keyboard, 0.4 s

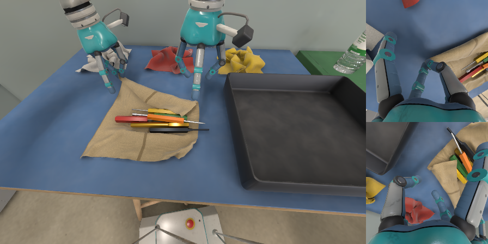R 37 190 298, -1 100 -1, -99 -1 14, 33, tips 0 -23 123, 96 0 108, 0 23 123, -95 0 110. L -187 233 364, 20 98 0, 98 -20 3, 0, tips 0 5 125, 75 0 122, 0 -3 127, -76 0 122. Base. Head -9 52. Camera 277, 0 79 62, 100 0 0

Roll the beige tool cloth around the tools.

R> a3 f18 s20 i3 e5 j11 x14 thumb 0 4 -1 index -1 0 1 middle 0 -6 -2
